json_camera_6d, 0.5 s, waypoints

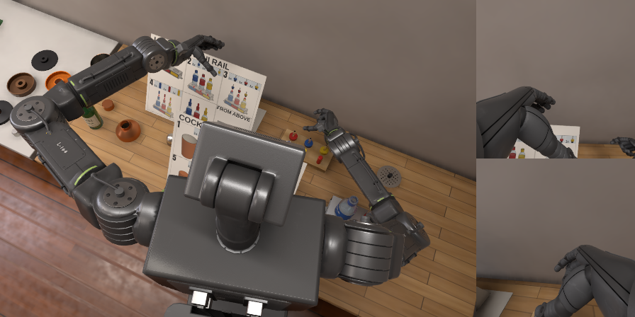R 241 -127 1246, -61 -9 79, 56 -76 34, 40, tips 13 2 105, 13 72 105, 5 37 62, -8 34 55, -18 33 51. L -58 -275 1046, 76 38 53, -17 90 -41, 81, tips 13 10 103, 18 -89 104, 3 -90 105, -11 -90 102, -23 -88 86. Base. Camera 1243, 0 -42 -91
{"right": {"position": [0.241, -0.127, 1.246], "rotation": [-0.564, -0.648, -0.512, 0.558, -0.756, 0.342], "gripper": 0.040, "thumb": [0.013, 0.002, 0.105], "index": [0.013, 0.072, 0.105], "middle": [0.005, 0.037, 0.062], "ring": [-0.008, 0.034, 0.055], "little": [-0.018, 0.033, 0.051]}, "left": {"position": [-0.058, -0.275, 1.046], "rotation": [0.629, -0.224, -0.744, -0.166, 0.897, -0.411], "gripper": 0.081, "thumb": [0.013, 0.010, 0.103], "index": [0.018, -0.089, 0.104], "middle": [0.003, -0.090, 0.105], "ring": [-0.011, -0.090, 0.102], "little": [-0.023, -0.088, 0.086]}, "base": [0.000, 0.000, 0.000]}

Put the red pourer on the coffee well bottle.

{"right": {"position": [0.244, -0.093, 1.324], "rotation": [-0.771, -0.433, -0.466, 0.248, -0.879, 0.407], "gripper": 0.026, "thumb": [0.013, 0.013, 0.105], "index": [0.013, 0.064, 0.105], "middle": [0.005, 0.037, 0.063], "ring": [-0.008, 0.034, 0.055], "little": [-0.018, 0.032, 0.051]}, "left": {"position": [-0.058, -0.275, 1.046], "rotation": [0.629, -0.225, -0.744, -0.166, 0.896, -0.411], "gripper": 0.081, "thumb": [0.013, 0.010, 0.103], "index": [0.018, -0.089, 0.104], "middle": [0.003, -0.090, 0.106], "ring": [-0.011, -0.090, 0.102], "little": [-0.024, -0.088, 0.086]}, "base": [0.000, 0.000, 0.000]}
